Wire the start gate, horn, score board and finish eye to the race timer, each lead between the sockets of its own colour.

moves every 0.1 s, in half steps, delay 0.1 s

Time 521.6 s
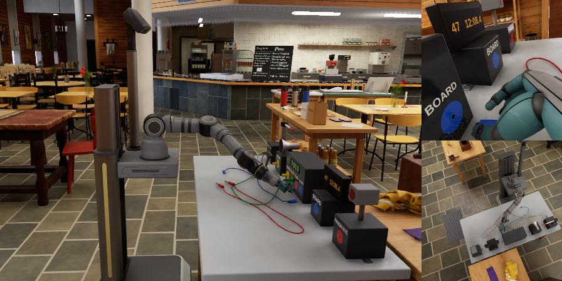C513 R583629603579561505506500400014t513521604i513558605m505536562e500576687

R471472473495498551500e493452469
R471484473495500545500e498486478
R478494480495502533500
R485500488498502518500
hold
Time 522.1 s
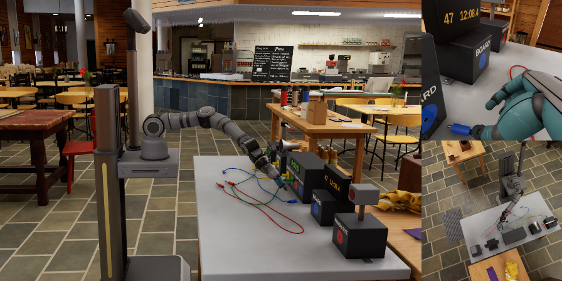C513 R578626599559581504506500400014t513521604i513558605m505536562e499571683

R498500498
hold
hold
R512502501
R526508501
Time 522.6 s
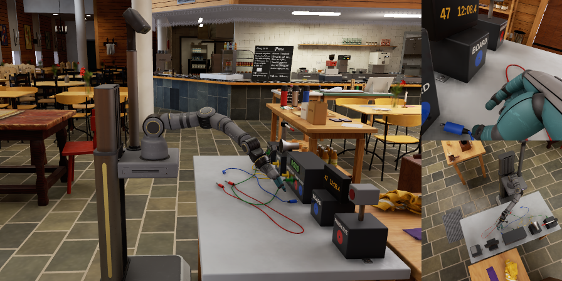C513 R577626598557582504506500400014t513521604i513558605m505536562e499571682

R544518501
R555530502
R549544503
R537556504
R521558504
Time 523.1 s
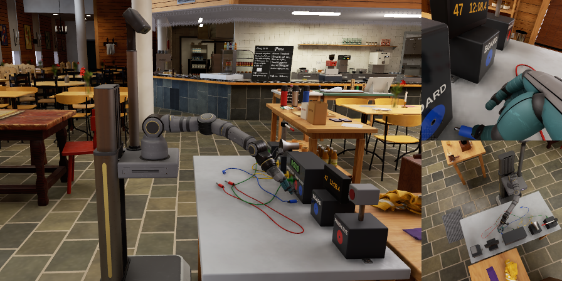C513 R586631599557582504506500400014t513521604i513558605m505536562e500581676

R510552503
R502540500
R500528500
hold
hold
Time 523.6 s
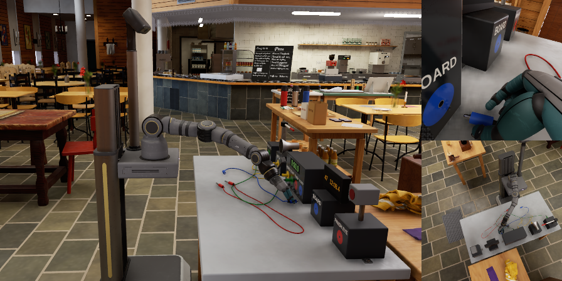C513 R587640599557582504506500400014t513521604i513558605m505536562e499586674

R500502500
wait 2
Rt500502500i500498500
Rt500504500i500496500
hold
Rt499504500i499496500
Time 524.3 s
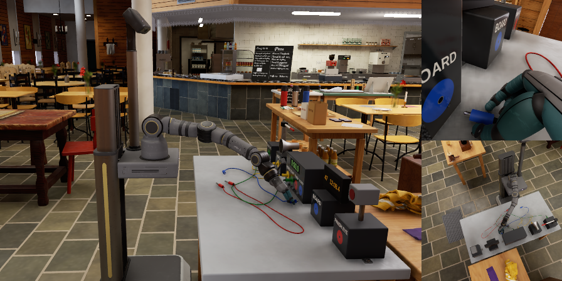C513 R587640599557582504506500400010t514523604i513556605m505536562e499586674

Rt499503500i500496500
Rt499503500i500496500
Rt499504500i500495500
Ri500495500
Rt499504500i500495500
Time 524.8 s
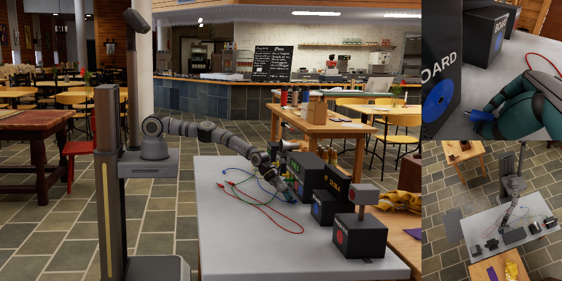C513 R587640599557582504506500400004t513526605i513551606m505536562e499586674

Rt500506498i501493498m500500499
Rt501514495i503486494m500500497
Rt502520492i504481491
Rm500500497
Rt501520492m500500497
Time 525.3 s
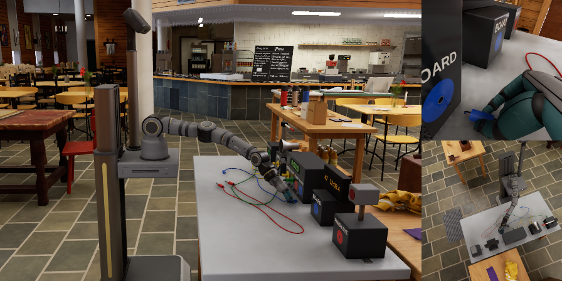C513 R587640599557582504506500400002t514528604i513548605m505537559e499586674

hold
Rm500500497
hold
hold
Rm500500498
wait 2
R498498498m500501498
R496492498
R492484499t501517494i503484494
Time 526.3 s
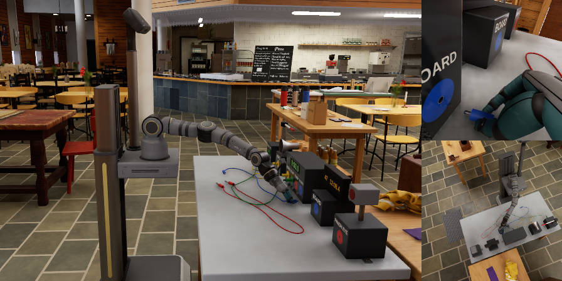C513 R587640599557582504506500400002t513528604i513549605m506537553e499586674

R488472499t501511497i502490497
R476458503t501508498i500492497
R466448506i499491497e504444542
R462444520e502436556
R468450536500498500500t501510497e499442562
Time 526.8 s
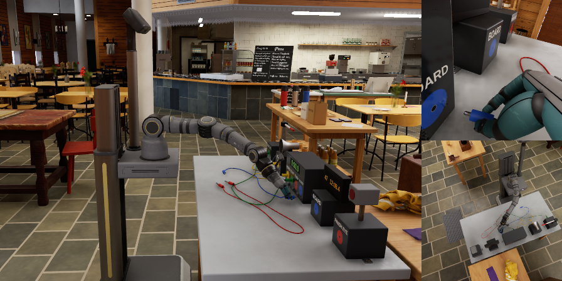C513 R583634599557582504506500400003t513527604i513549605m506538553e500577680

R490470537i502490497
R515492531
R530508519i501491497
R533512511
R525508505t502509497
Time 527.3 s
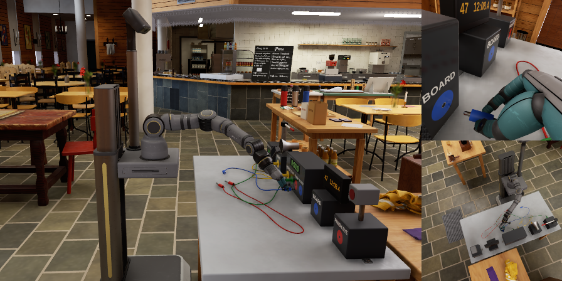C513 R584630605557582504507500400003t513528604i513549606m506538553e500576684

hold
hold
hold
hold
R504498498500502502500
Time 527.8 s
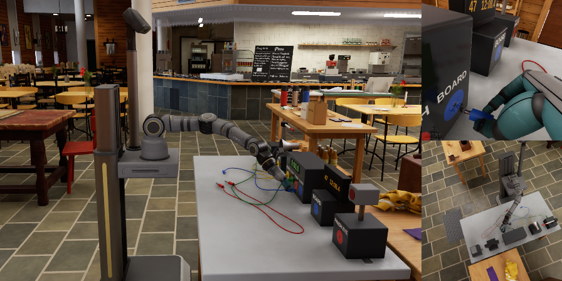C513 R586630606557582504507500400003t514528604i513549606m506538553e500578683

R508498497498506504500
R512498497499508506500
R514500497499508508500
hold
hold
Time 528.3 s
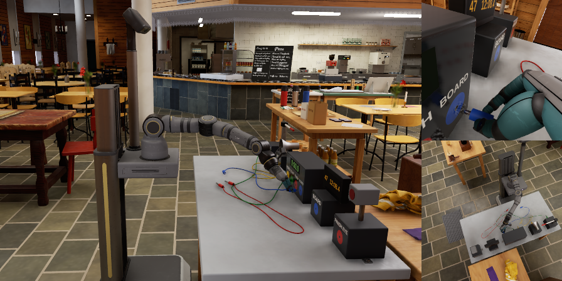C513 R588630605554584502503500400003t514528604i513549606m506538553e500582681

hold
hold
hold
R504500502500502500500t500510497i502490496
R508502503500504500500t500511497
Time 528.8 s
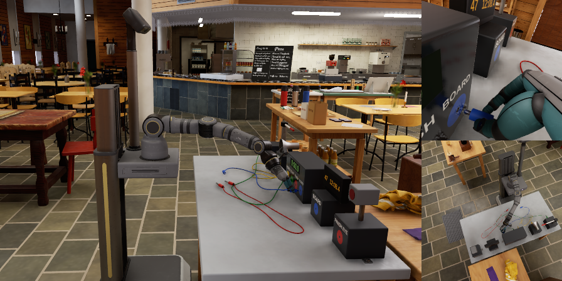C513 R588630605554584501502500400003t514528604i513549605m506538553e500582680

R513502505
R517500504
R519500504500502500500
R517500506
R515500506
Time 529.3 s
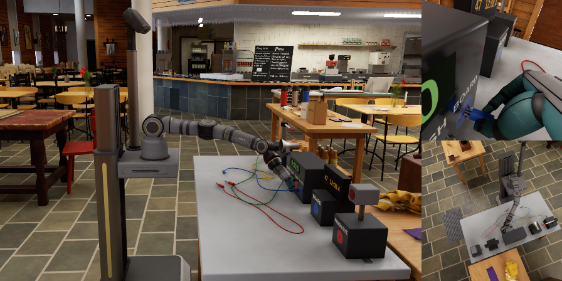C513 R591631605553585500500500400003t513528604i514549605m506538553e500584677

R513502509t502513496i502487495
Rt503515495i502484494
R509500505t504517494i503482493
Rt505519492i504480491
Rt505521491i504477489
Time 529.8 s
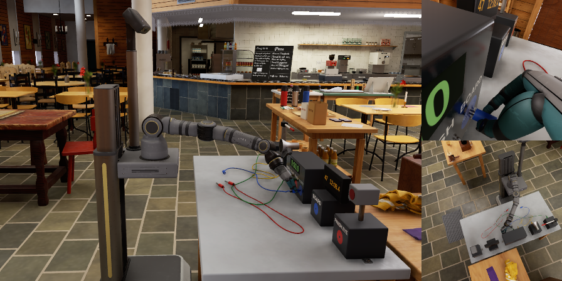C513 R592631606553585500500500400001t511529604i513550605m506538553e499585675

Rt506521491i505476489
hold
hold
hold
R507498505t506523490i505475487
R509498505i505474487
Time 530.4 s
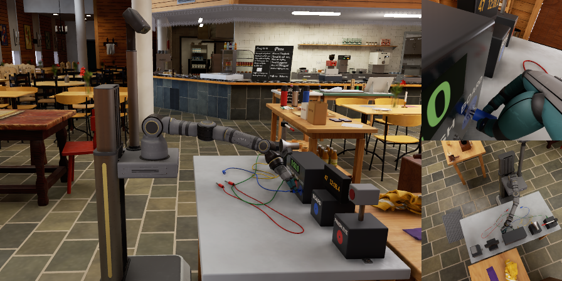C513 R592631606553585500500500400001t511530604i513549605m506538553e499585675

R509498507
R509500507
R511500507
hold
R511500507t507523489
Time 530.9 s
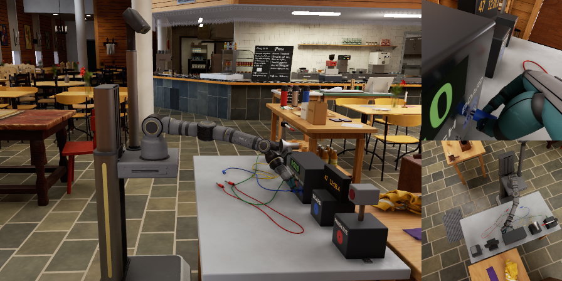C513 R592631606553585499500500400001t511530604i513549605m506538553e499585674

R511502509500498500500
R513502507
hold
hold
R511500507
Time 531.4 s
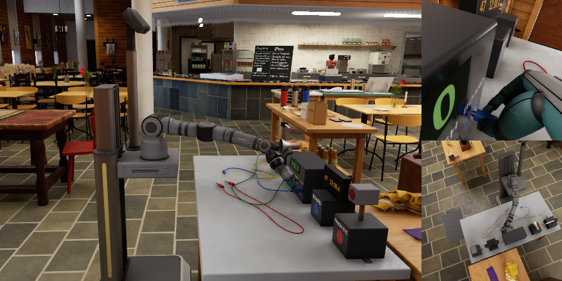C513 R593631606553585499500500400001t511530603i513550605m506538553e499586672

Rt509523490
hold
hold
R511502509500498498500
R511502511500498496500
R513500509
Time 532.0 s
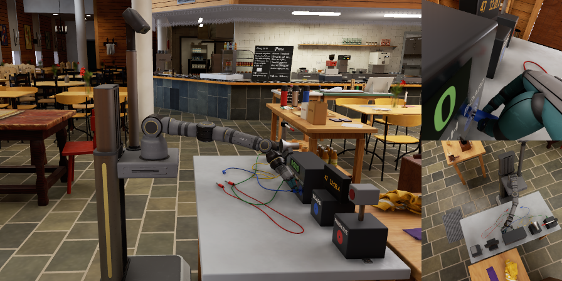C513 R593631606553585499500499400001t511530603i513549605m506538553e499586673

R515500508499498494500
Rt510523490i505475487
R515504510501498494500
R515502510501498494500
R515502508501498494500
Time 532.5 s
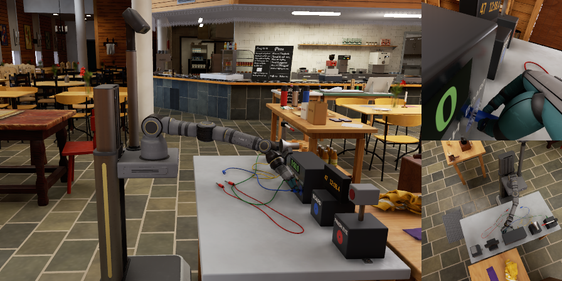C513 R593630606555583499500499400001t511530603i513549605m506538553e499586673

R515502510499498494500t511523489
R511508509500500496500t506517492i505478489
R511510509500500496500t500518491i504478489
R511510507502500496500
R511510507
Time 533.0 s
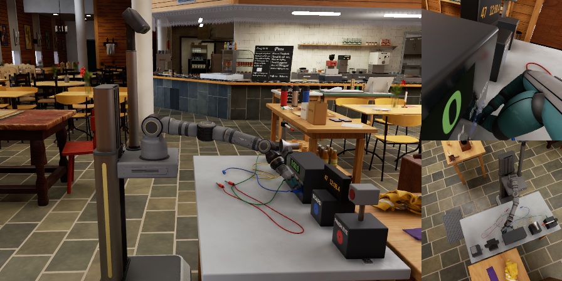C513 R595629606558581499500499400000t515535602i514547605m506538553e499586674

R509510505502498498500t501518491i504477488
hold
hold
hold
hold
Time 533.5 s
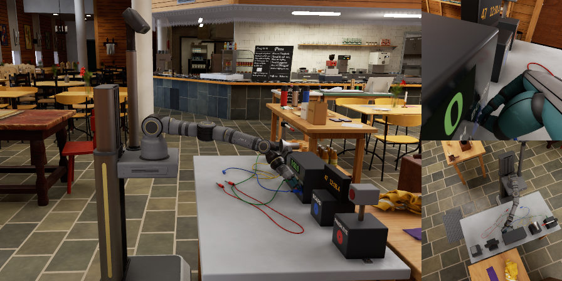C513 R595629606559581499500499400000t513535602i514547605m506538553e499586674

R504506504t502516493i504480490m500500501
R500500500t501505498i502490496m500500502
Rt500493502i500503500m500499505
Rt499488502i499508501m500499508
Rt499487502i498510501
Rt499489501i498509500
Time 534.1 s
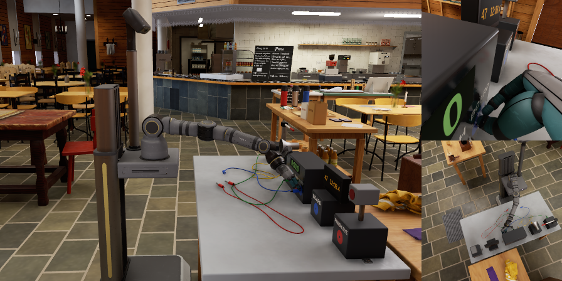C513 R595629606559581500500499400003t513528604i513552605m506536559e499585675

R498498500500500498500t500492501i499503500m500500502
R498496500499500494500t501495501i500499500
R490494499500496484500
R480496498501494472500t502499500
R474502497503494468500t502501500e501446546
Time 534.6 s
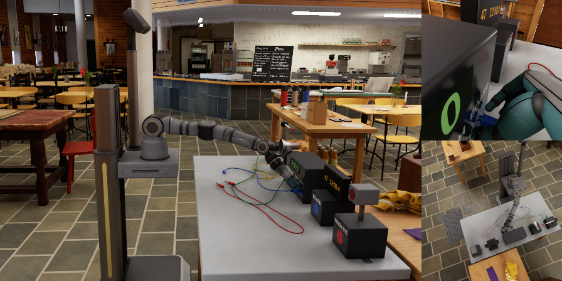C513 R595629606563578501502500400015t512518605i513556605m506536562e500582680

R472508497501496468500t500504499e499446528
R472514499501498474500e498464520
R469522495501500474500t500503500e499502528
R465526494503498470500t500502500
R469522493500496464500
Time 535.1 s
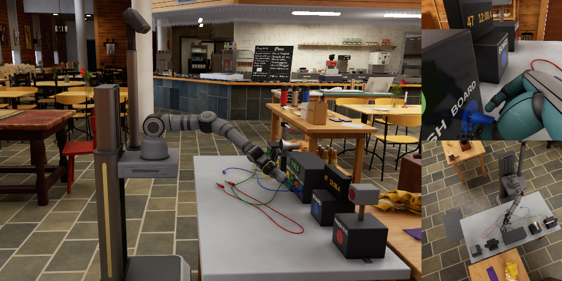C513 R590631606577563504504501400011t513522604i513555605m506536562e500579686

R481506496499496468500e496590539
R494494501498496478500
hold
R500498502
R500500500
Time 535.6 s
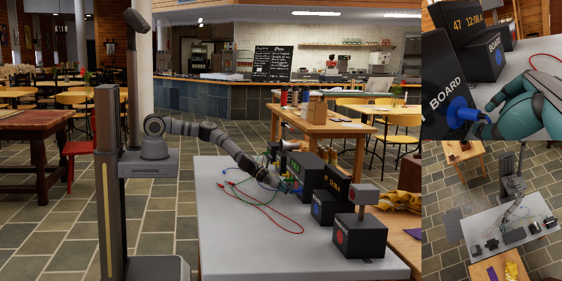C513 R587632606586551506507500400010t513523604i513555605m506536562e500590691

hold
hold
R500500498t500503500i500497500
R498502496t500504500i501496500
Rt500504500i501495500
Rt500504500i501495500
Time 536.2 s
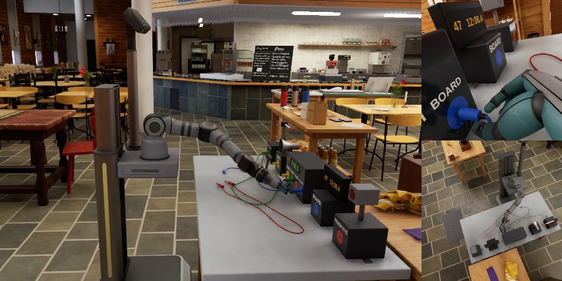C513 R587632605586550506507500400006t513526604i513552605m506536562e500590691

Rt500504500i500496500
R500500500t500504500i500496500
Rt500505499i500495499
Rt502521491i504479490m500500498
Rt503528486i506473485m500500497
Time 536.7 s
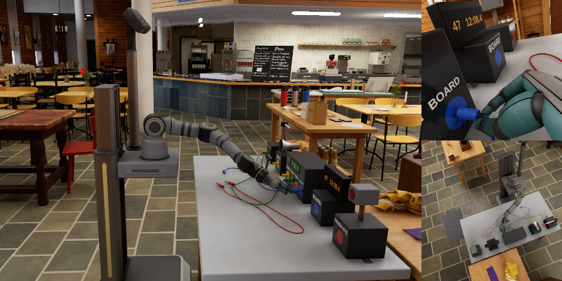C513 R586632605586550506507500400000t513531604i514547605m506536562e500590691

Rt502522490i504478489
R500498500t502519492i504480490m500500497
R502496500t501512495i502486494
R504494502t501510496i502488495m500500497
R504494502t501509497i502489496
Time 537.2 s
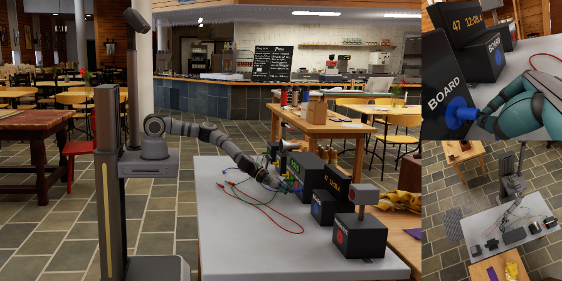C513 R586632605586550506507500400000t513533603i514546605m506537557e500590691

R506494503t501510497m500500497
Rt501512496i502486495
R508498503t502514495i503485494m500500498
Ri503484493m500501498
Rt501513496i502485494
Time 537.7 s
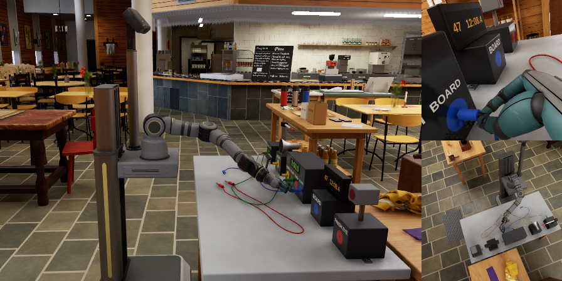C513 R586632605586551505506500400000t513533604i517546606m506537554e500589690

R509500505500498498500t501511496i499487494
R507500505t501509497i500489496
Rt502506498i502492497
Rt502504499i501493498
Rt502503499i501494498m500500501
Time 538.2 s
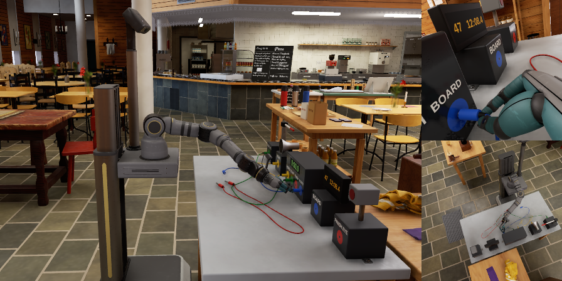C513 R587631605586550506507500400000t512533604i514547606m506538553e500590691

Rt501502500i500495499m500499502
R506500503i501496499m500499503
R507500505t501502500m500499504
R509500507
R513500509m500500503
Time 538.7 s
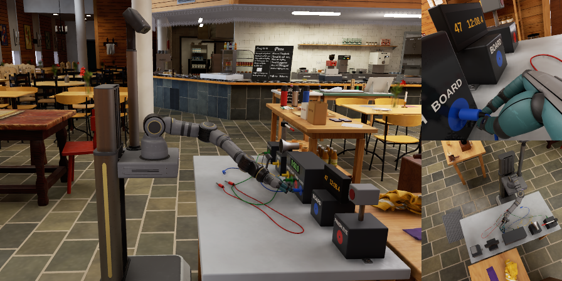C513 R587632606586550506507500400000t512532605i514547606m506536557e500590691

R515500508
R517500508t501502499
Ri500497499m499500501
hold
Rt501502500m500500501
hold
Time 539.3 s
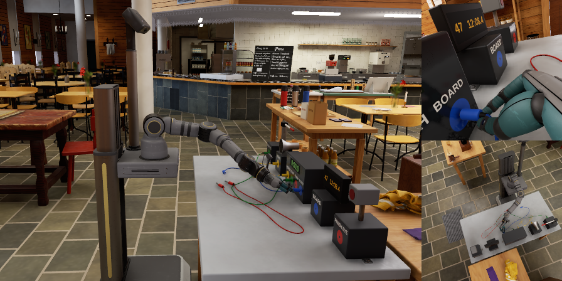C513 R587631606586550505506500400000t511532605i513547606m505536561e500590690

Rm500500501
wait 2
R515502510
R517504510
R519504512
R522504514
hold
R523502512
R521500510
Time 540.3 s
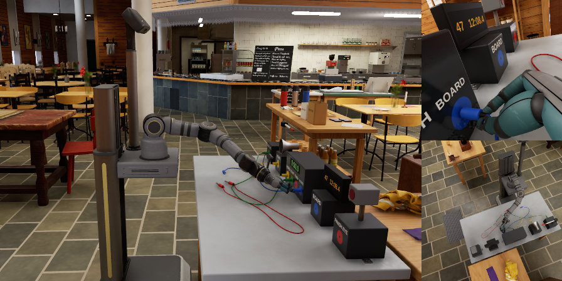C513 R588632606586550505506500400000t512532605i513547606m505536561e500590690

R521500512
hold
hold
hold
R513500509
R506498503
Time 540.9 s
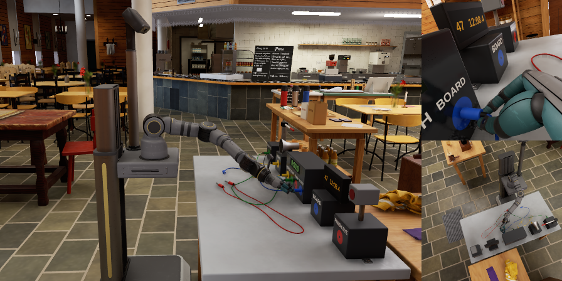C513 R588632606586550505506500400000t511532605i513548606m505536561e500590690

R500498500
R496498496
R496498496
hold
hold
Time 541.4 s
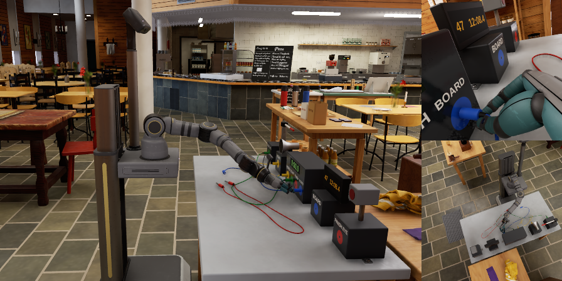C513 R588632606586550506507500400000t512532605i513547606m505536561e500590690

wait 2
R500498500t500499500i500501500
Rt500493500i499507500m500500501
Rt500490500i499511500m500500502
Rt500490499i499510499
Ri500506500
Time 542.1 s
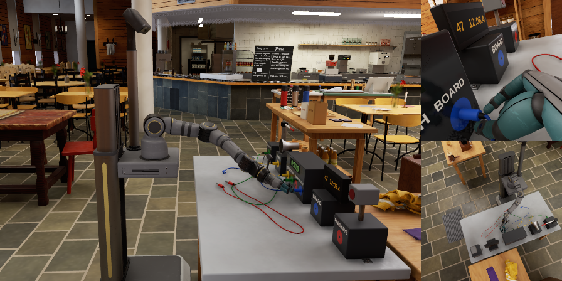C513 R588632606587550506507500400010t512523605i513556605m505536562e500590690

R498494500t500497500i500503500
R492486499
R480472498
R464460502502500502500
R445452516507500511500
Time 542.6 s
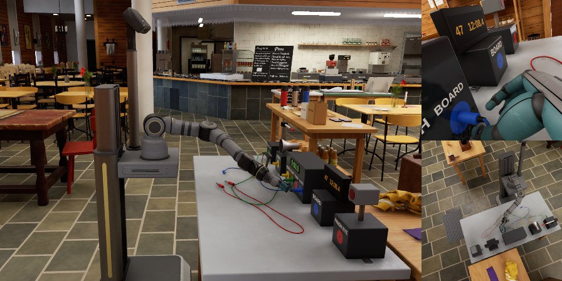C513 R585628606586550506507500400015t512520605i513559605m505536563e500588692

R430450538514500523500
R419458573524496540500e480370560
R414470603534494553500e466358562
R411480626536494559500e455372567
R408486636534496557500e446400578
